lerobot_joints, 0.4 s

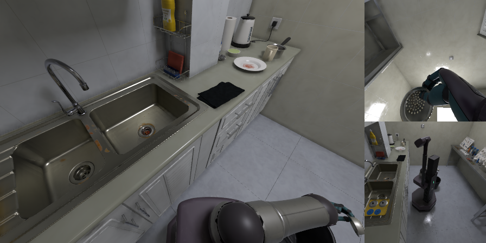R joints 79 108 -1 54 3 -104 -114, 137 -638 556, -46 -61 65, 83 -56 5, 0, tips 15 41 125, 22 52 122, 5 52 122, -10 40 66, -21 39 59. Torso joints 451. Base. Head 2 48. Camera 19 154 1336, 67 2 -74, 4 -100 0
{"j1.pos": 78.5, "j2.pos": 107.6, "j3.pos": -1.2, "j4.pos": 53.7, "j5.pos": 3.0, "j6.pos": -104.4, "j7.pos": -114.4, "grip.pos": 0, "thumb_x.pos": 14.9, "thumb_y.pos": 40.5, "thumb_z.pos": 124.9, "index_x.pos": 21.6, "index_y.pos": 52.2, "index_z.pos": 121.9, "middle_x.pos": 4.7, "middle_y.pos": 51.7, "middle_z.pos": 122.0, "ring_x.pos": -10.1, "ring_y.pos": 39.9, "ring_z.pos": 66.2, "little_x.pos": -21.4, "little_y.pos": 39.2, "little_z.pos": 59.4, "t1.pos": 451.4, "forward.pos": 0.0, "left.pos": 0.0, "turn_left.pos": 0.0, "pan.pos": 2.0, "tilt.pos": 48.1}

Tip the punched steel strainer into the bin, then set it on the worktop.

{"j1.pos": 78.9, "j2.pos": 94.3, "j3.pos": 0.7, "j4.pos": 74.5, "j5.pos": 3.4, "j6.pos": -94.9, "j7.pos": -111.1, "grip.pos": 0, "thumb_x.pos": 15.8, "thumb_y.pos": 54.8, "thumb_z.pos": 119.9, "index_x.pos": 21.2, "index_y.pos": 46.4, "index_z.pos": 119.7, "middle_x.pos": 4.6, "middle_y.pos": 46.9, "middle_z.pos": 119.2, "ring_x.pos": -10.1, "ring_y.pos": 39.6, "ring_z.pos": 65.8, "little_x.pos": -21.4, "little_y.pos": 39.2, "little_z.pos": 59.6, "t1.pos": 451.1, "forward.pos": -0.1, "left.pos": 0.0, "turn_left.pos": 0.0, "pan.pos": 2.0, "tilt.pos": 48.1}
